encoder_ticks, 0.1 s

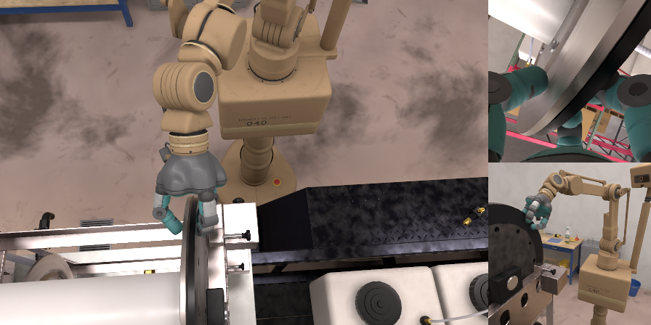R joints 27 10 87 29 46 -128, 643 -235 1747, 78 -2 -63, 2 100 0, 27, tips 0 -31 120, 18 10 115, -18 10 116. Torso joints 514. Camera 802 -186 2374, -38 6 -92, 9 100 3
2361,2166,3041,2373,2568,591,27,0,-31,120,18,10,115,-18,10,116,514

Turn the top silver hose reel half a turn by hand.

2335,2261,2935,2306,2603,653,13,0,-12,108,10,3,108,-10,3,108,514
